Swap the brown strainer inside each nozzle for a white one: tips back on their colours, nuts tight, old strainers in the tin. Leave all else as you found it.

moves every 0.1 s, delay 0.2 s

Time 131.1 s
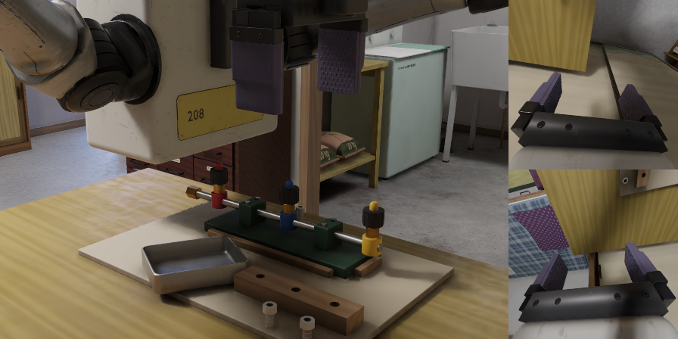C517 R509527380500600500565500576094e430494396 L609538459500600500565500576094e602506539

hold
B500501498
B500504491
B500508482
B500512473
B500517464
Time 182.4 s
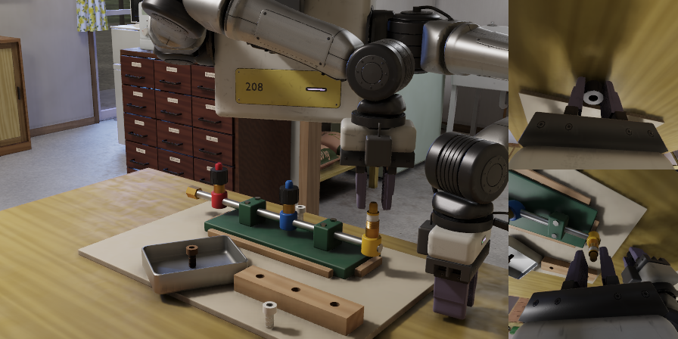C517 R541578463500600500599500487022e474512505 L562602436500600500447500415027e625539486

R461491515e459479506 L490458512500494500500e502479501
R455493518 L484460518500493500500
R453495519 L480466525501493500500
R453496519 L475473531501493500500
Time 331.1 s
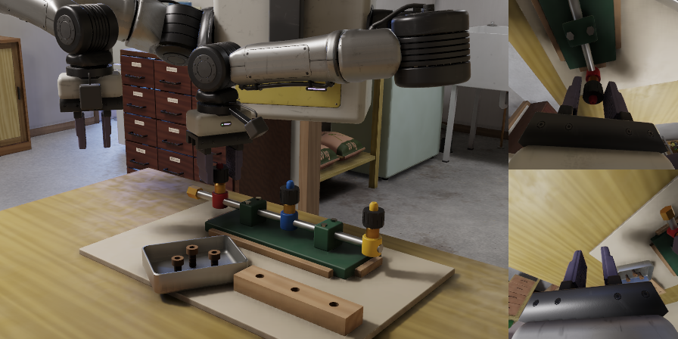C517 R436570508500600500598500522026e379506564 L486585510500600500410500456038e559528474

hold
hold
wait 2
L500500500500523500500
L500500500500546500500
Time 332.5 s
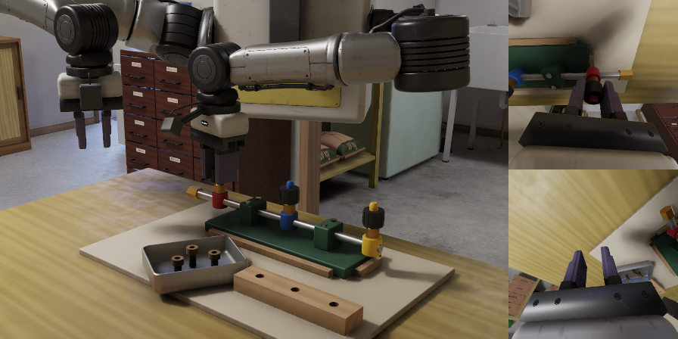C517 R436570508500600500598500522026e379506564 L486585510500600500449500586027e559529474

L500500500500556500500
L500500500500556500500
L500500500500556500500
L500500500500556500500
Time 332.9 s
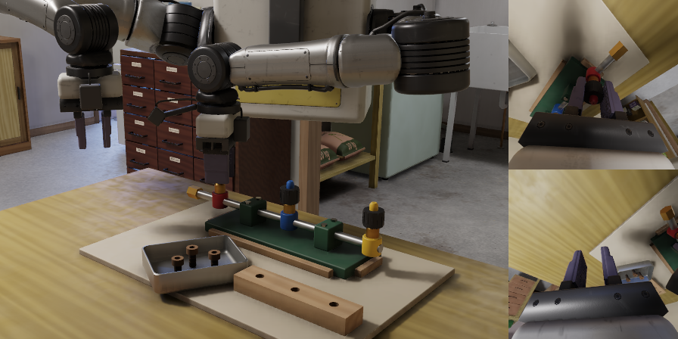C517 R436570508500600500598500522026e379506564 L486585510500600500529500596027e559530474

L500500500500556500500
L500500500500556500500e501496500
L500500500500556500500
L500500500500556500500
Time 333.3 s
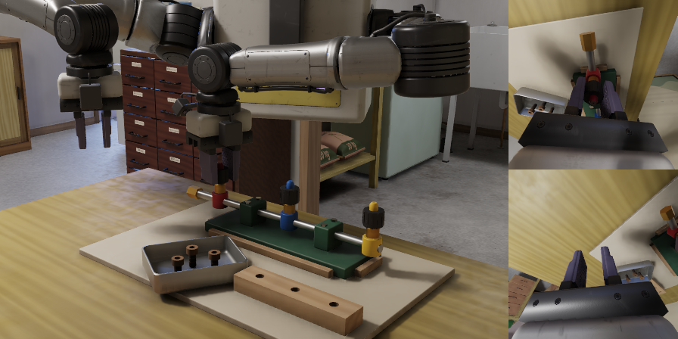C517 R436570508500600500598500522026e379506564 L486585510500600500590500543027e560531474

L500500500500556500500
L500500500500556500500
L500500500500556500500
L500500500500556500500
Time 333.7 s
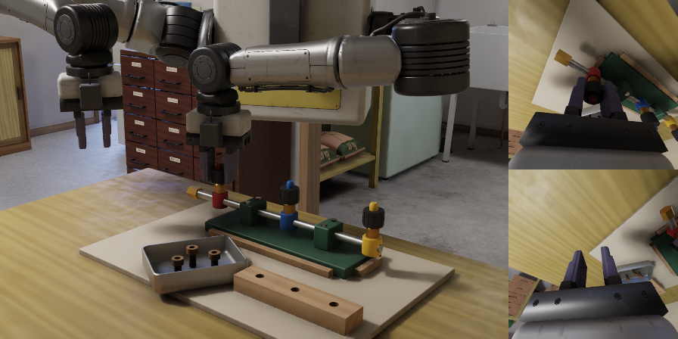C517 R436570508500600500598500522026e379507564 L486585510500600500592500462027e560530474

L500500500500556500500e500498500
L500500500500556500500
L500500500500556500500
L500500500500552500510
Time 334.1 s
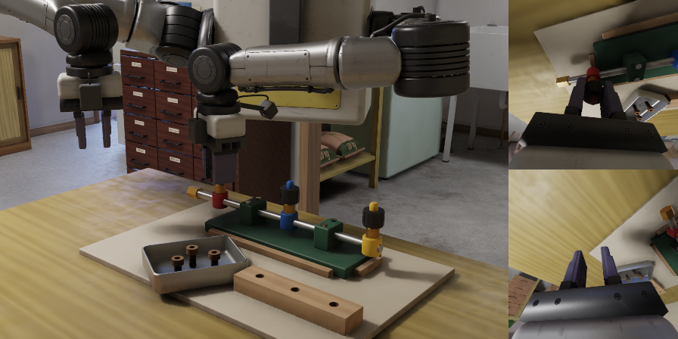C517 R436570508500600500598500522026e379507564 L486585510500600500534500406027e560531474

L500500500500533500500
hold
L500500500500502500500
hold
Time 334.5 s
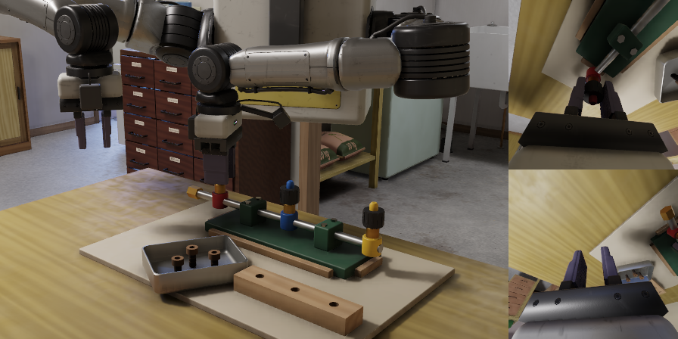C517 R436570508500600500598500522026e379507564 L486585510500600500474500403027e560531474

hold
hold
hold
L500500500500477500500
L500500500500453500500
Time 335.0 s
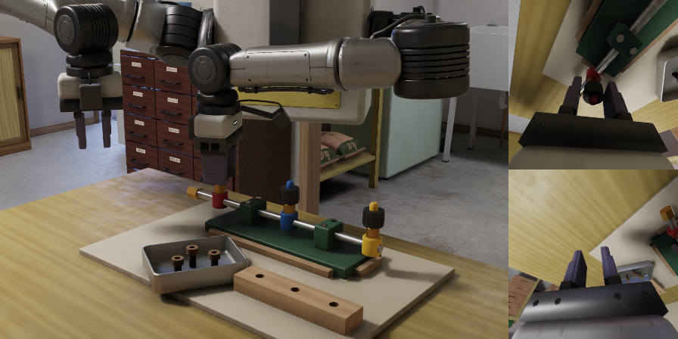C517 R436570508500600500598500522026e379507564 L486585510500600500474500404037e560531474

L500500500500444500500
L500500500500444500500e500497500
L500500500500444500500
L500500500500444500500
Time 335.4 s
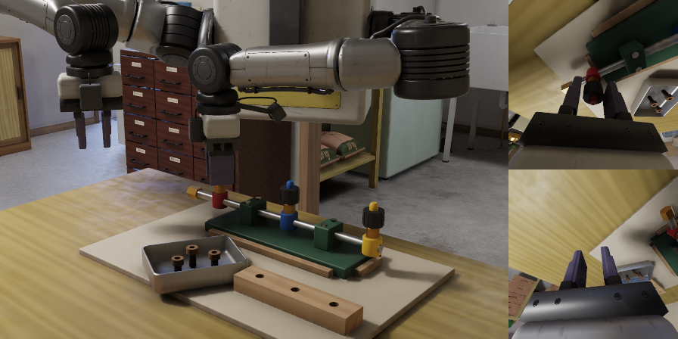C517 R436570508500600500598500522026e379507564 L486585510500600500527500404037e560531474

L500500500500444500500
L500500500500444500500
L500500500500444500500
L500500500500444500500e500498500
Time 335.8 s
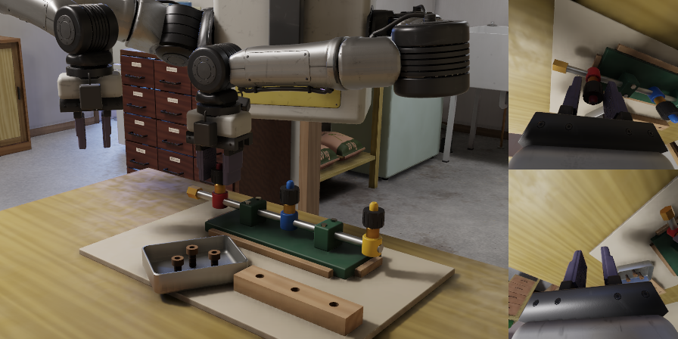C517 R436570508500600500598500522026e379506564 L486585510500600500590500456037e559531474

L500500500500444500500
L500500500500444500500
L500500500500445500500
L500500500500445500500e501495500
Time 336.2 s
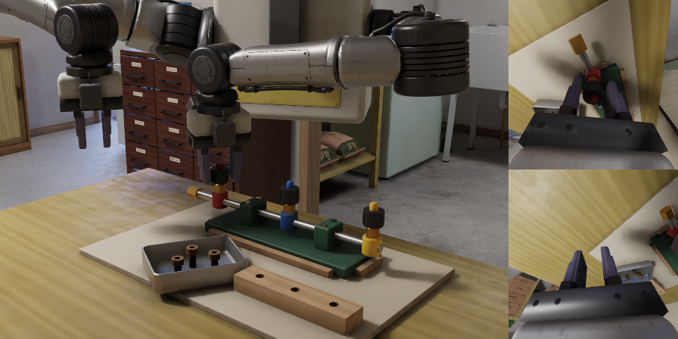C517 R436570508500600500598500522026e379506564 L486585510500600500593500537037e559530474

L500500500500444500500
L500500500500444500500
L500500500500444500500
L500500500500444500500
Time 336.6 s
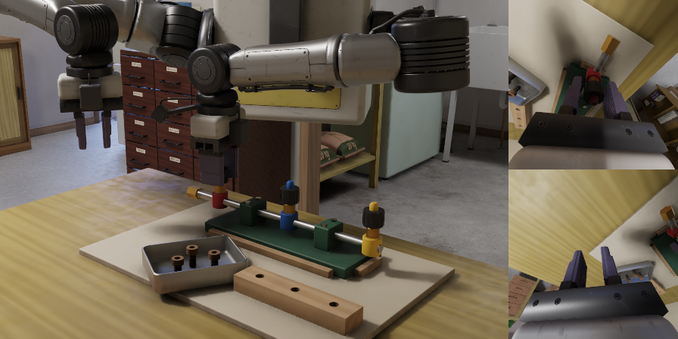C517 R437570508500600500598500522026e379507564 L486585510500600500535500594037e559529474

L500500500500444500500
L500500500500444500500
L500500500500444500500
L500500500500444500500
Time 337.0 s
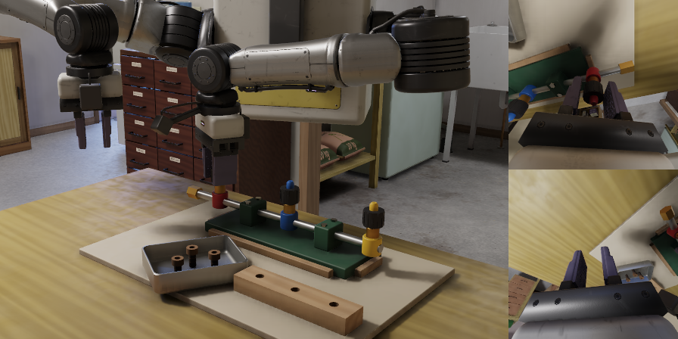C517 R436570508500600500598500522026e379507564 L486585510500600500454500589037e559529474

L500500500500444500500
L500500500500444500500
L500500500500444500500e498495501
L500500500500448500500
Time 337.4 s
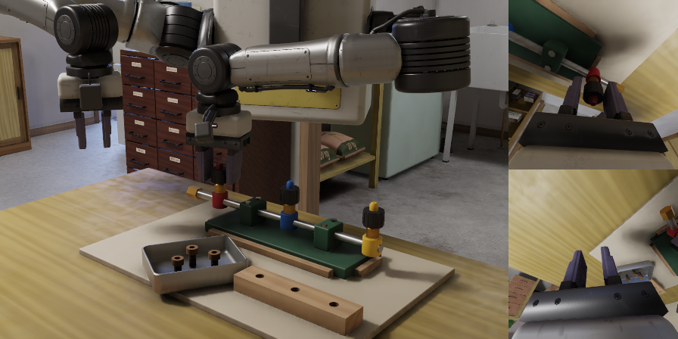C517 R436570508500600500598500522026e379507564 L486585510500600500403500526037e560529474

L500500500500467500500
hold
L500500500500498500500
L500500500500500500495
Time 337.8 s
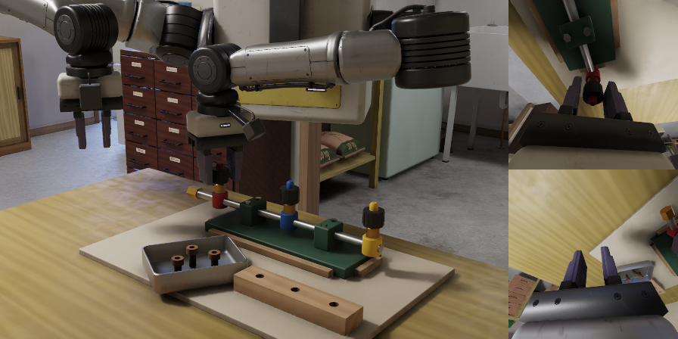C517 R436570508500600500598500522026e379507564 L486585510500600500409500458037e560528474

hold
hold
L500500500500500500495
hold
